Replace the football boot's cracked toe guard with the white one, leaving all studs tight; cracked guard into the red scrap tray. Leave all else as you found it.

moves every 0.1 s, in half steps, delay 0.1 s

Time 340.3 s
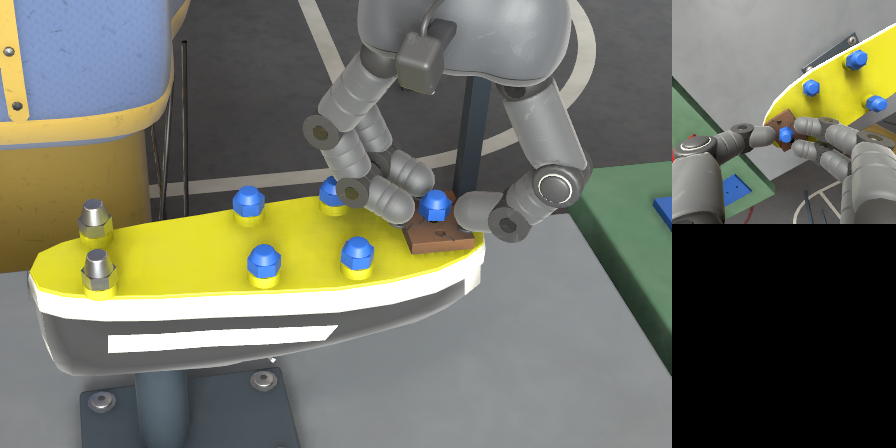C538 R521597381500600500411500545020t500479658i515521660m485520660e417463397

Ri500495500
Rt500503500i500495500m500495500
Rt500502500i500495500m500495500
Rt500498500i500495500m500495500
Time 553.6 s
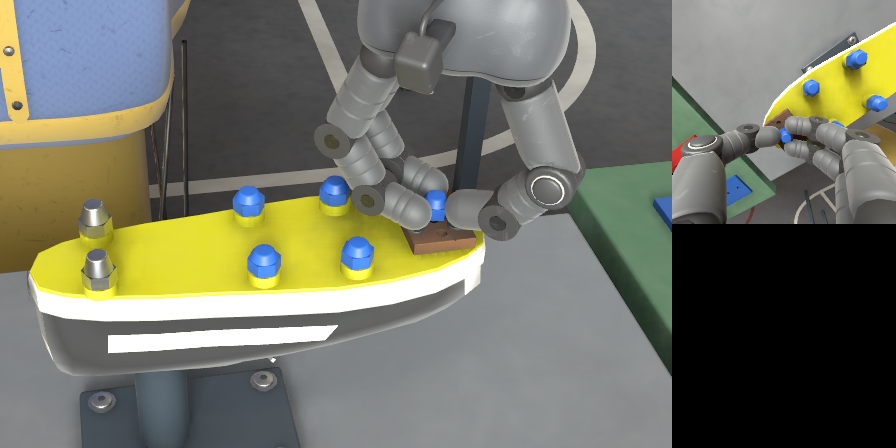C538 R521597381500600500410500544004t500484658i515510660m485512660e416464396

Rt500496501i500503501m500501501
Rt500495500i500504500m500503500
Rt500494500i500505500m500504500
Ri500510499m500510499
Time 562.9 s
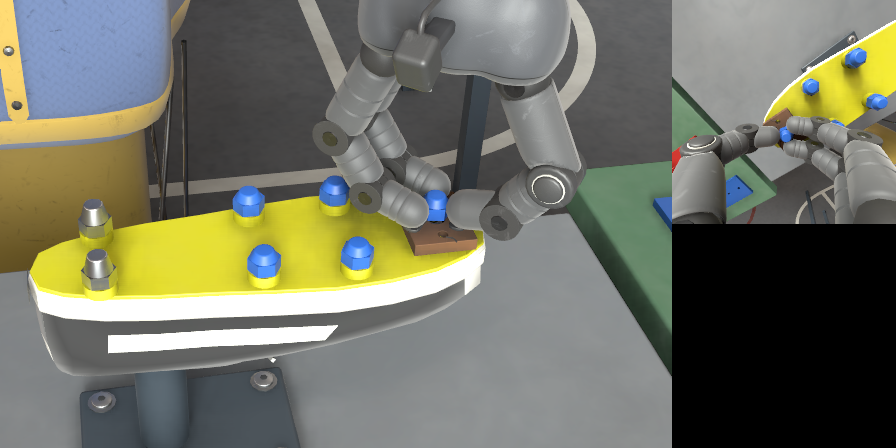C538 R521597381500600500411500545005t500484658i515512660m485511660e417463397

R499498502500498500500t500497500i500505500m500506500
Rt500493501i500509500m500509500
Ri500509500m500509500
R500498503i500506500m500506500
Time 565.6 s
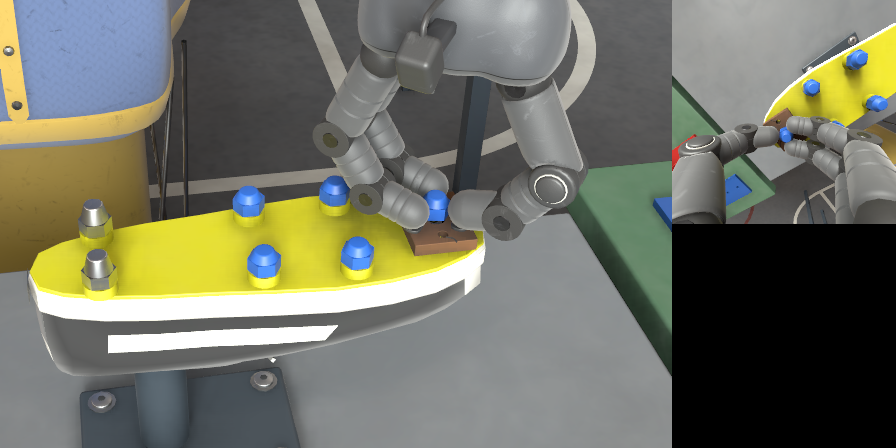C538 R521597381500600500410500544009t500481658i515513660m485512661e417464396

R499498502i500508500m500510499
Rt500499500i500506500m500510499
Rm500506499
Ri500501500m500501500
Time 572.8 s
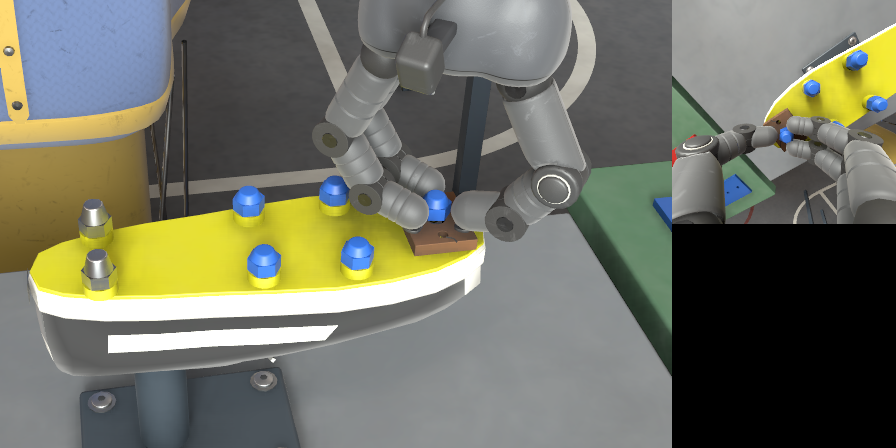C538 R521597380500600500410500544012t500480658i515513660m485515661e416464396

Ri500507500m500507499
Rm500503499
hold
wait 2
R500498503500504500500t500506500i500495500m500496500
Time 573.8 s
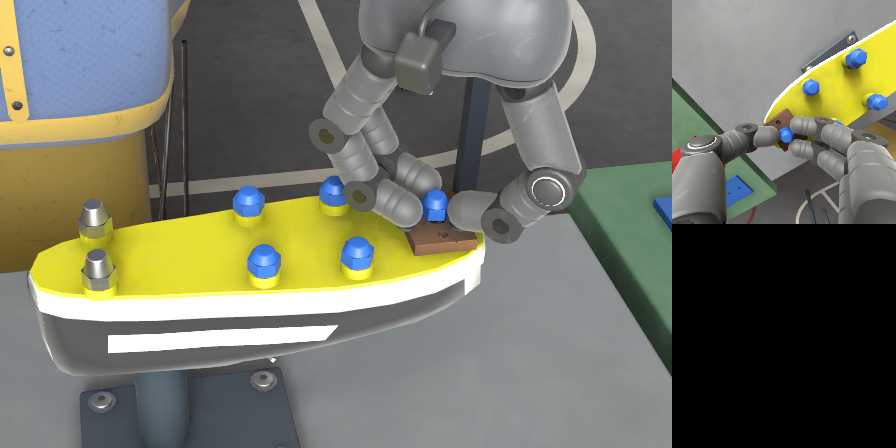C538 R521597381500600500411500545010t500484658i515516660m485516660e416464396

Rt500503500i500495500m500495500
Rt500498500i500494500m500495500
Ri500500499m500495500
Rm500494499
R500500503498498499500t500503499i500498499m500499499
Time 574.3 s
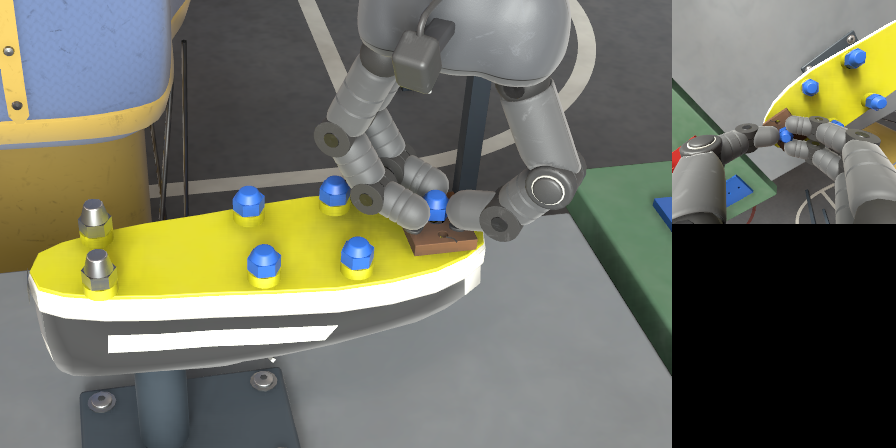C538 R520597381500600500411500545006t500483659i515511661m485511661e416464396

Rt500505498i500496499m500498498
R500498500499496502500t500506498i500495499m500498498
Rt500502499i500499499m500501499
Rt500497500i500506500m500506500
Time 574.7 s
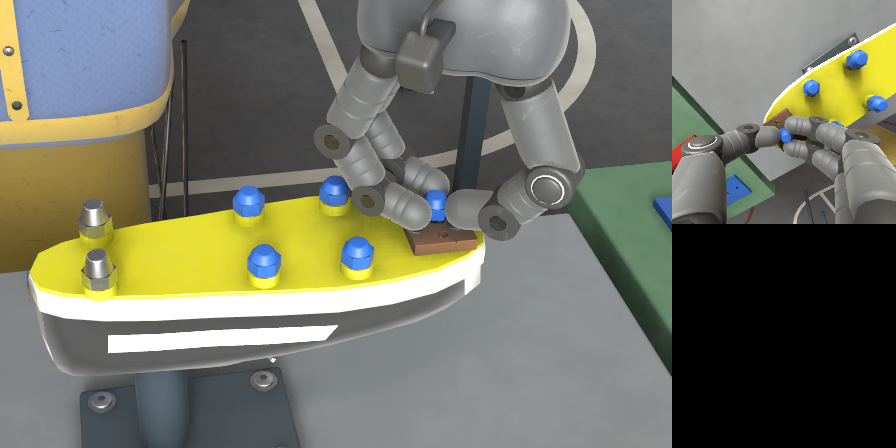C538 R521597381500600500410500543003t500485658i515510660m485511660e417464396

Rt500494500i500510500m500509500
Rt500493500i500510500m500509500
Rt500496500i500506500m500507500
Rm500503500
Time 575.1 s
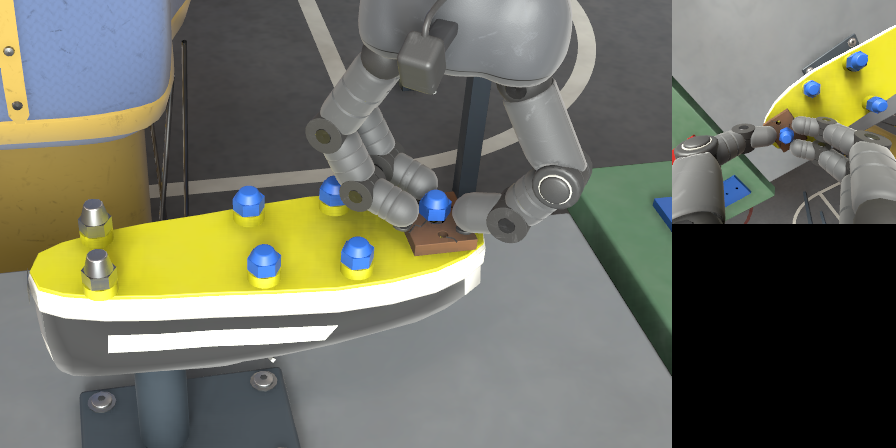C538 R520597380500600500410500543019t500479658i515520660m485519660e417463397

hold
Rm500499500
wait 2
R500498503500504500500
R499498504500506500500t500504500i500496500m500496500
Rt500505500i500495500m500495500
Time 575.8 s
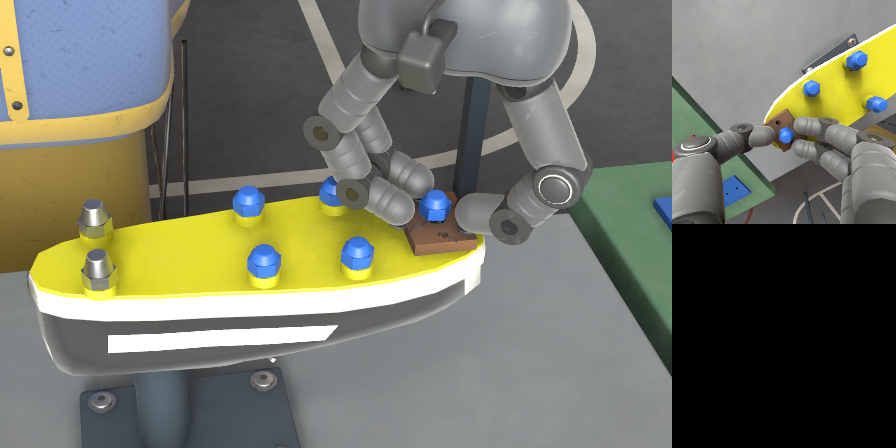C538 R521597381500600500411500545020t500478658i515521660m485520660e417464396

R500498503500502500500i500495500m500495500
Rt500503500i500495500m500495500
Rt500503500i500495500m500495500
Rt500503500i500495500m500495500
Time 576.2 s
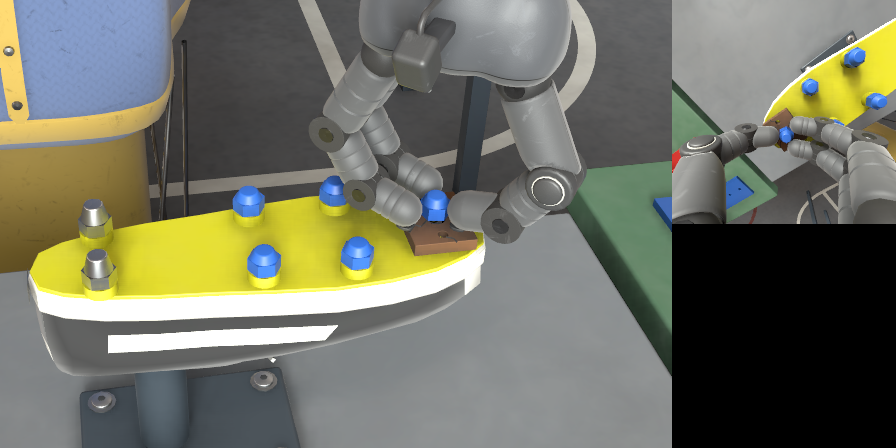C538 R521597381500600500411500546009t500483658i515515660m485514660e417464396

Rt500499500i500495500m500495500
Ri500500499m500495500
R500498503500498500500t500501499i500499499m500499499
Rt500504499i500498499m500499499
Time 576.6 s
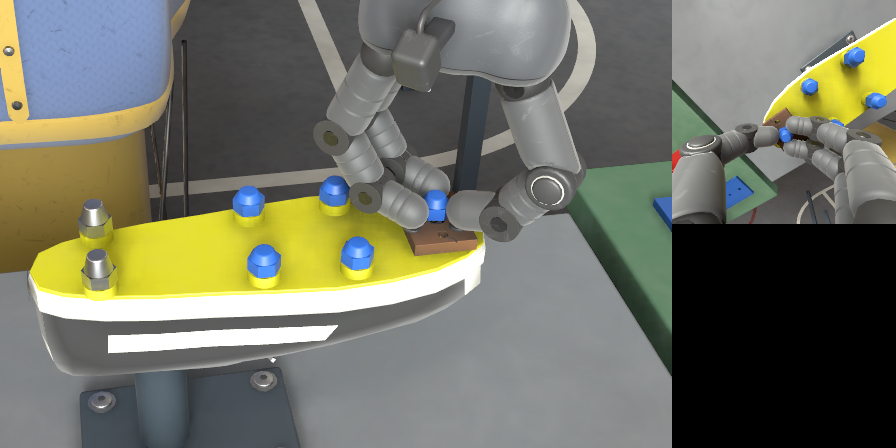C538 R520597381500600500411500546006t500483659i515512660m485510661e417464396

R502498501500496500500t500505498i500496499m500498498
R500498503500496500500t500502499i500498499m500499499
Rt500499500i500500499m500499500
R499498502500498500500t500498500i500501500m500501500
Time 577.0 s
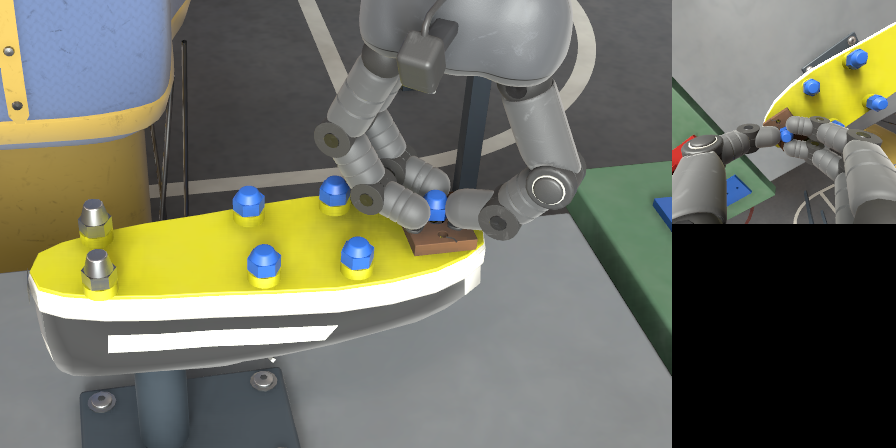C538 R521597381500600500410500544005t500484658i515512660m485511660e417464396

Rt500497500i500503500m500502500
Rt500496500i500504500m500504500
Rt500495500i500505500m500505500
Ri500507500m500510500
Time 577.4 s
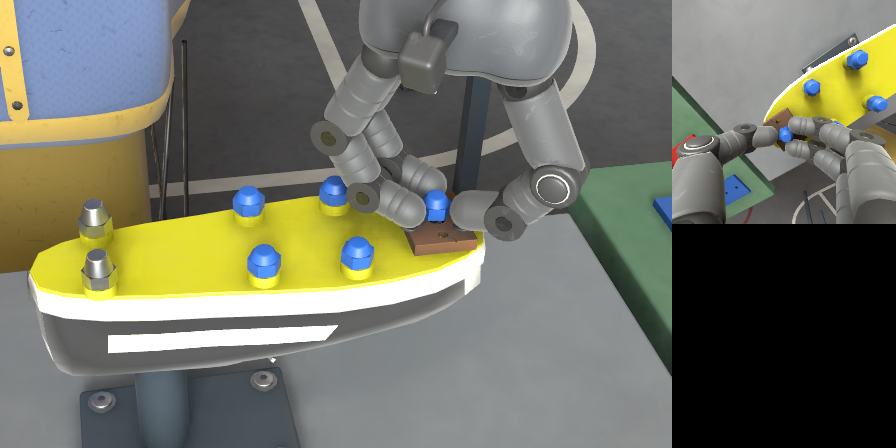C538 R521597381500600500410500543013t500480658i515516660m485514660e417464396

Ri500505500m500507500
Rm500504500
hold
hold
R500498503500504500500
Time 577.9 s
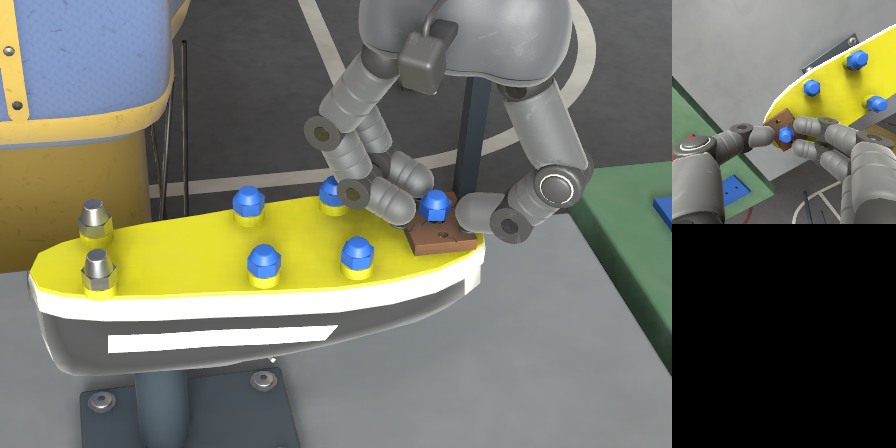C538 R521597381500600500410500543021t500478658i515520660m485521660e417464396

R500498503500506500500t500505500i500496500m500495500
R499498502498506499500t500506500i500495500
Ri500495500m500495500
Rt500504500i500495500m500495500
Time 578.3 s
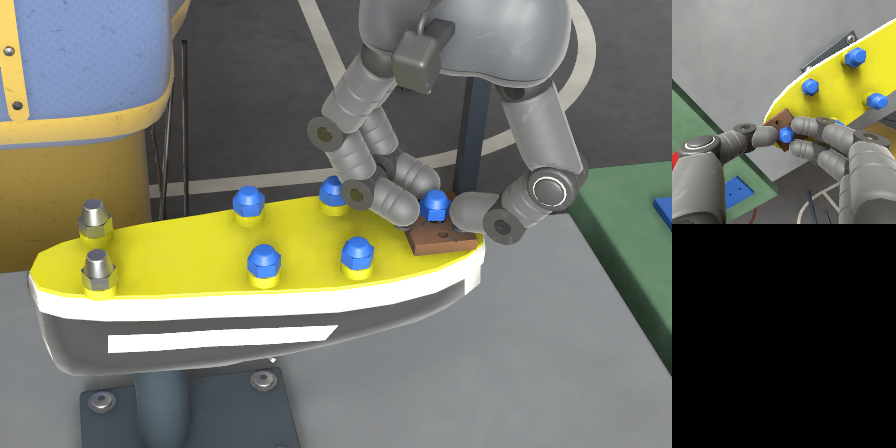C538 R520597381500600500411500546012t500482658i515517660m485517660e417464396

Ri500495500m500495500
Rt500498500i500495500m500495500
R500498503i500495500m500495500
Ri500495500m500500499
Rt500502499i500499499m500499499
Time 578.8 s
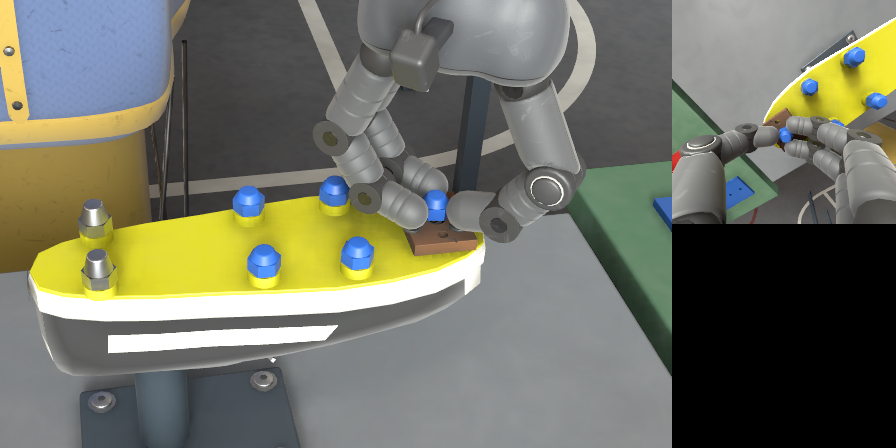C538 R520597381500600500411500546007t500482659i515511661m485511661e416464396

R502498501500498500500t500504498i500499498m500498498
Rt500506498i500497497m500496498
R502498501500496500500t500503499i500498498m500497498
R500498503500496500500i500497499m500497499
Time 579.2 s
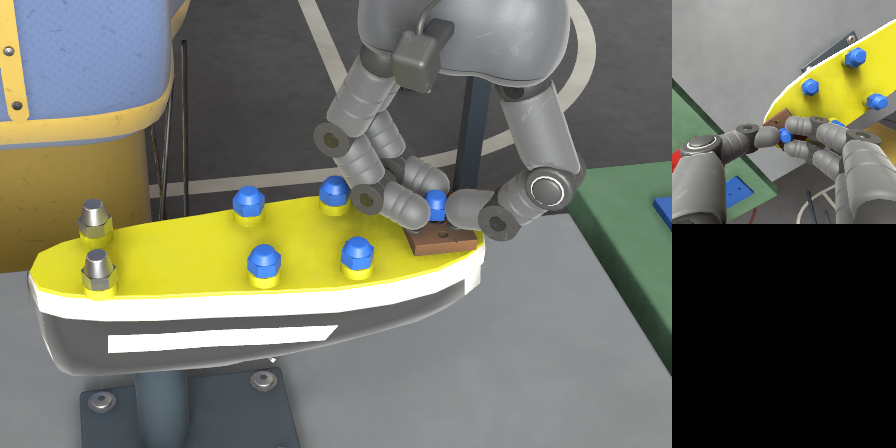C538 R521597381500600500411500545004t500485658i515511660m485511660e417464396

R500498503500496500500t500501500i500498500m500498500
Rt500499500i500500501m500500501
Rt500498500i500502500m500502500
Rt500497499i500503499m500503499
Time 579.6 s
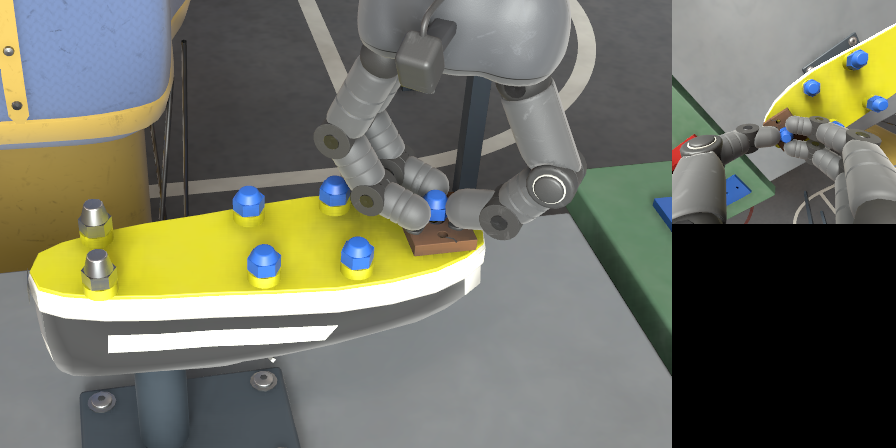C538 R521597381500600500410500543006t500483658i515511661m485512660e417464396

Rt500496499i500504499m500505499
R499498502t500495500i500509500m500509500
Rt500497501i500509500
Ri500506500
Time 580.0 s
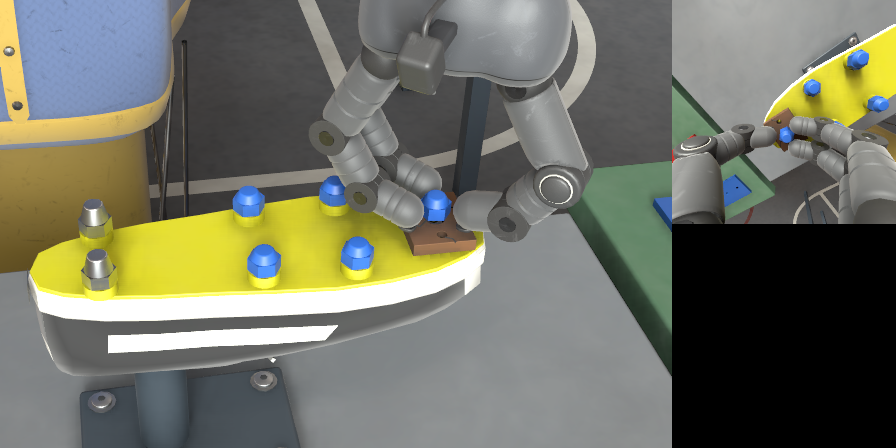C538 R521597381500600500410500543017t500479657i515518660m485518660e417464396

Ri500501500m500501500
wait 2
R500498503500502500500
R500498503500506500500t500504500i500496500m500496500
Rt500505500i500495500m500495500
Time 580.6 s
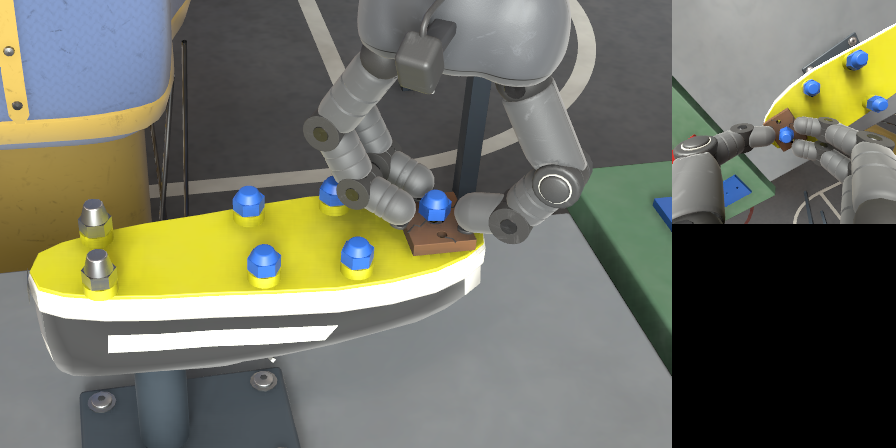C538 R521597381500600500410500544020t500478658i515520660m485521660e416464396

R499498502500502500500m500495500
Rt500503500i500495500m500495500
Rt500503500i500495500m500495500
Rt500503500i500495500m500495500
